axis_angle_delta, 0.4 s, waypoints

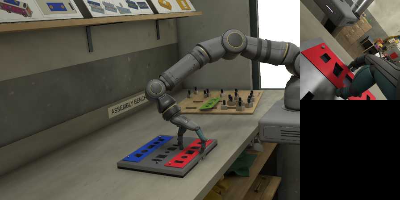R 345 346 33, -1 1 -100, -100 0 1, 58, tips 13 3 104, 18 74 105, 3 74 105. Base. Camera -129 1319 433, 52 -83 -21, -85 -51 -10

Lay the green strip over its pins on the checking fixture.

position: 0.4 -1.2 3.2; rotation: -0.02 0.00 -1.00 3.5; gripper: 5.7; thumb: 0.0 0.2 0.0; index: 0.0 0.0 0.0; middle: 0.0 0.0 0.0
base: 0.0 0.0 0.0
